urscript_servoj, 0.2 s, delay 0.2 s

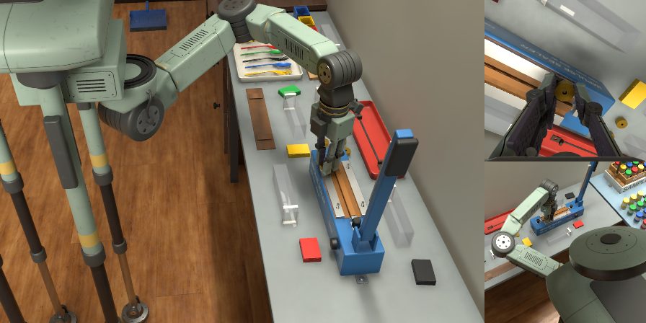R joints -45 105 79 111 72 95 -97, 657 -101 100, 0 0 -100, -48 88 0, 23. Torso joints 585. Base. Camera 354 -1019 921, 9 75 -66, 99 -11 1
servoj([-0.7835, 1.8386, 1.3737, 1.9390, 1.2489, 1.6541, -1.7006])
rq_move(207)
set_torso([0.585])
set_base([0.000, 0.000, 0.0000])

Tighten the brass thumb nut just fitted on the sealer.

servoj([-0.7695, 1.7788, 1.3334, 1.9394, 1.2911, 1.7132, -0.7419])
rq_move(225)
set_base([0.000, 0.000, 0.0001])
